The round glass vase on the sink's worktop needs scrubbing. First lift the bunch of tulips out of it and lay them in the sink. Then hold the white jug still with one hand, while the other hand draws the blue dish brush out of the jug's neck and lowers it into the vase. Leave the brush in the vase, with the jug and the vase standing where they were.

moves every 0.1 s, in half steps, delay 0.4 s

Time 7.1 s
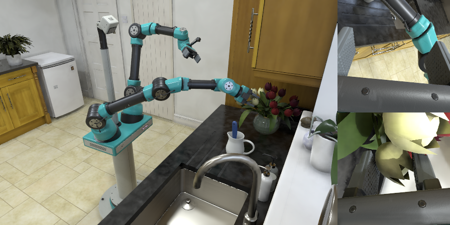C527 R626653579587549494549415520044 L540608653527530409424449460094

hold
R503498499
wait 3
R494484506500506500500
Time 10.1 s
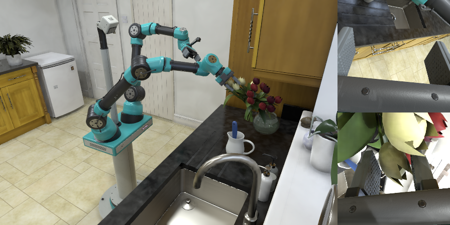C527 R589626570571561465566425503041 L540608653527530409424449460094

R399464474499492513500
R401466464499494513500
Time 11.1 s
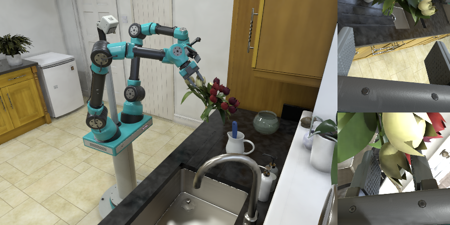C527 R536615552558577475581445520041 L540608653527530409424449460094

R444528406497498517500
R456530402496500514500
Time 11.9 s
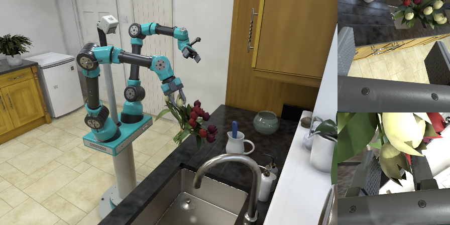C527 R513626512540587473591466525041 L540608653527530409424449460094

R498534394498506503500
R500534400496506502500
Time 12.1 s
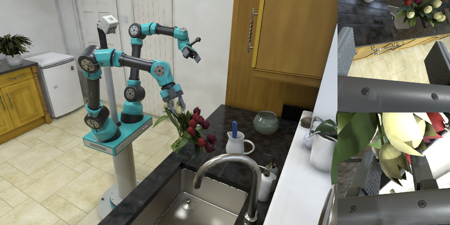C527 R512630497537588471592469523041 L540608653527530409424449460094

R502534408496504502500
R502528431496504502500
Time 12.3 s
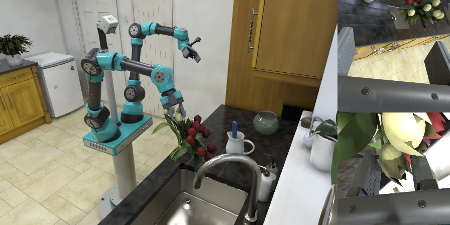C527 R512633488536589470593470522041 L540608653527530409424449460094

R501520456
R501508479
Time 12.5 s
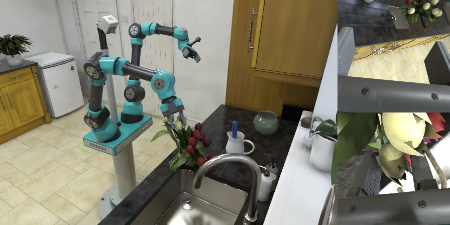C527 R512638474533589468594472520041 L540608653527530409424449460094

hold
hold
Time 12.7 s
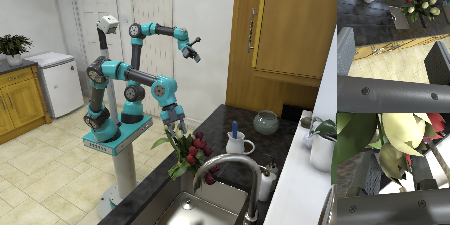C527 R512640469532589467594473519041 L540608652527530409424449460094

R502498501500500500500
hold
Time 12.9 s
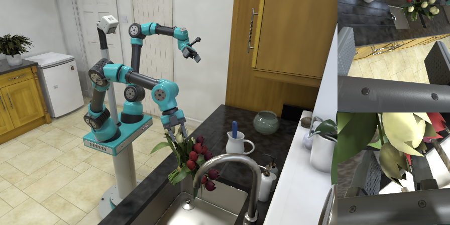C527 R512642466532589467594473519041 L540608652527530409424449460094

R500500500
R499502497
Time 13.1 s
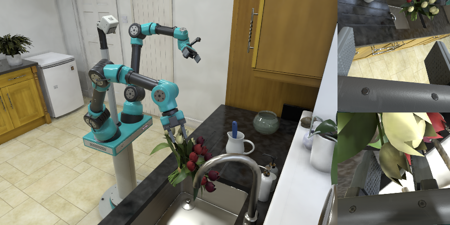C527 R512642466532589467594473519041 L540608653527530409424449460094

R499512486501500503500
R500526472500498507500
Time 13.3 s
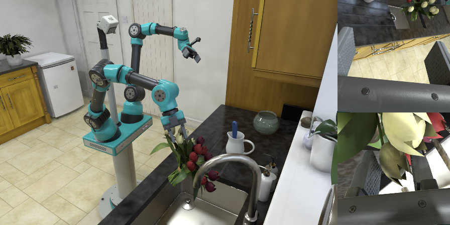C527 R512642466531589467595474519041 L540608653527530409424449460094

R503546453500498512500
R502562438501496514500
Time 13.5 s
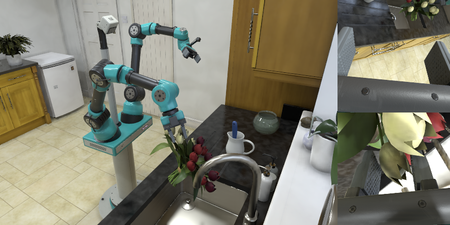C527 R512642465531589467595474519041 L540608653527530409424449460094

R504578435503494518500
R506586443506494517500
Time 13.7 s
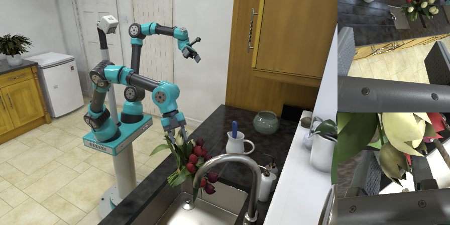C527 R512646461528590467595477520041 L540608653527530409424449460094

R512596456509492517500
R514600469510488515500
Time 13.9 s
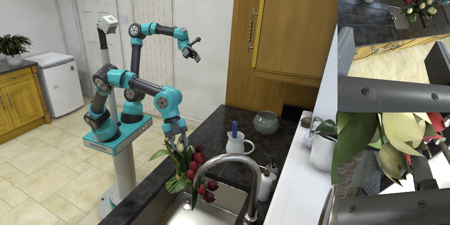C527 R513654454523592468596484521041 L540608653527530409424449460094

R517600483510486511500
R516594489509486508500
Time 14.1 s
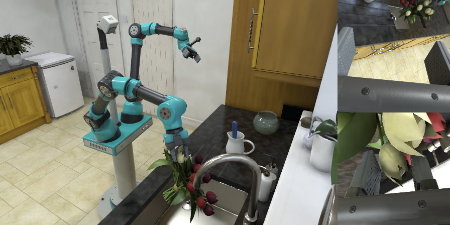C527 R514661450518594470597488523041 L540608653527530409424449460094

R516582493509484505500
R514568497508486502500
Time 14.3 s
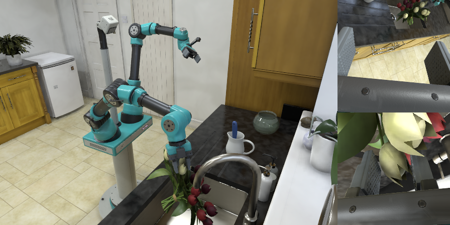C527 R516675446513596476596494528041 L540608653527530409424449460094

R511554497504490500500
R512546500503492499500
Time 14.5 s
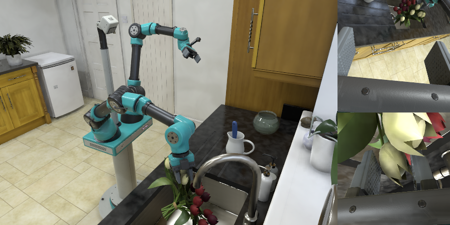C527 R518685445512597480594496534041 L540608653527530409424449460094

R510536499504494498500
R510532499504494498500
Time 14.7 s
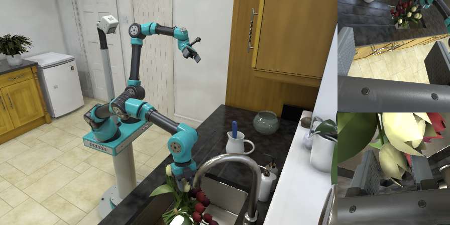C527 R519691444512598483593495537041 L540608653527530409424449460094

R505524499502496497500
R504518500501496498500
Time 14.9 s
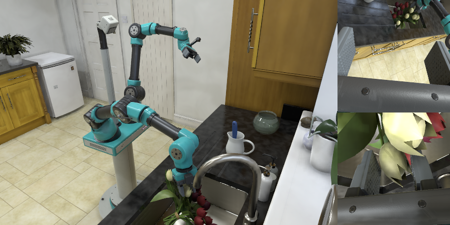C527 R520696444512598484592495540041 L540608653527530409424449460094

hold
hold
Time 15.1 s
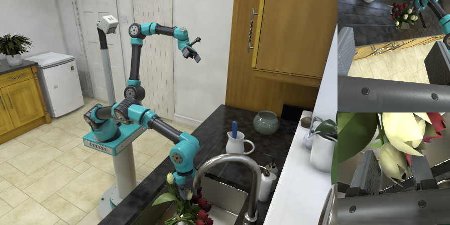C527 R521700444514598485591494542041 L540608653527530409424449460094

hold
hold
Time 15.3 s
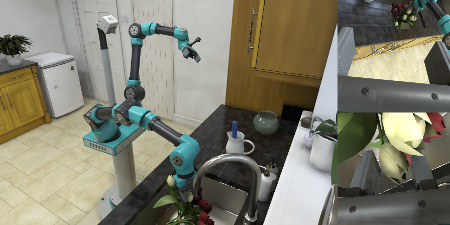C527 R521701444515598486590492543041 L540608653527530409424449460094

R502506501502500501518
R502504501
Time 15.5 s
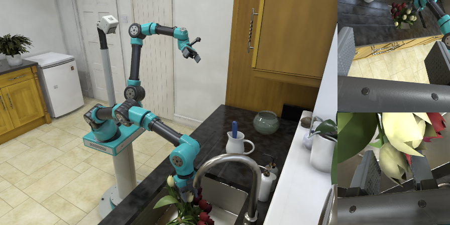C527 R522701444515598486590493543041 L540608653527530409424449460094

R499502502
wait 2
R500500500
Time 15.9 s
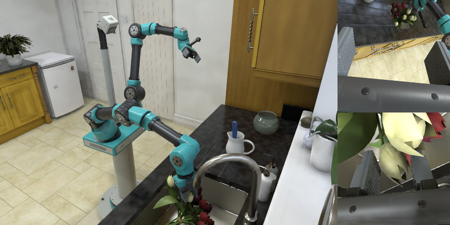C527 R522701444515598487590493543051 L540608653527530409424449460094

hold
hold
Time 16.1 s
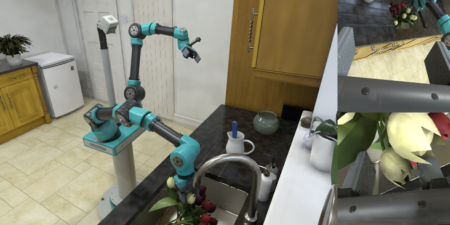C527 R522701444515598487590493543059 L540608653527530409424449460094

hold
hold
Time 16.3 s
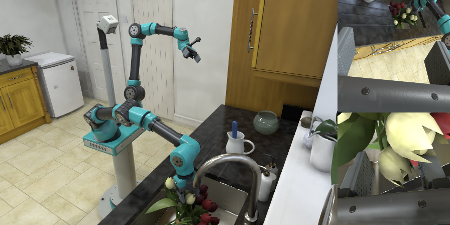C527 R522701444515598487590493543059 L540608653527530409424449460094

R500502500
hold
